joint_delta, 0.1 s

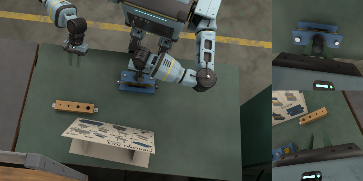R joints 95 69 -68 134 -117 81 59, 463 -280 1069, 57 6 -82, 9 -100 -1, 30. L joints 103 21 -82 115 -92 98 101, 372 38 1012, 0 0 -100, 13 -99 0, 32. Torso joints 468. Base. Camera 946 157 2349, -34 -7 -94, -35 94 5

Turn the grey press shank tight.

L504501495500502495235493 B500500500
